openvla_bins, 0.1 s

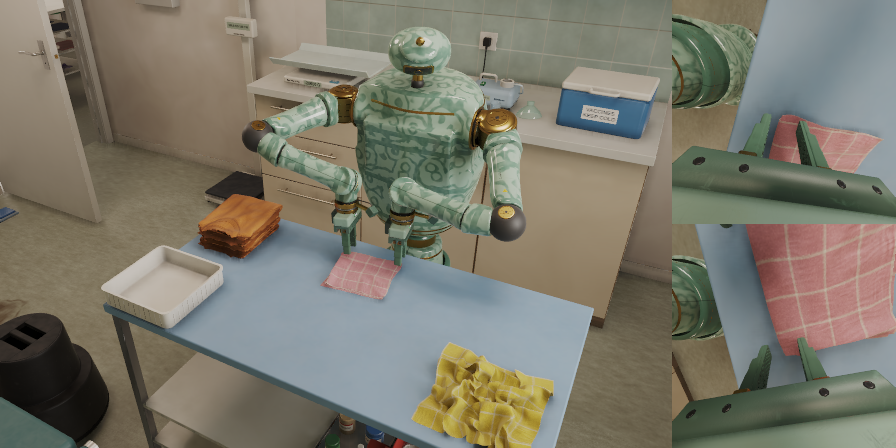R 41 65 1733, 7 88 46, -36 46 -81, 38. L 184 95 1689, 1 87 49, -34 46 -82, 36. Base. Camera 1001, -2 -85 -52

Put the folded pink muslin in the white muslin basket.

128 128 128 128 128 128 88 128 129 128 128 128 128 84 128 128 128
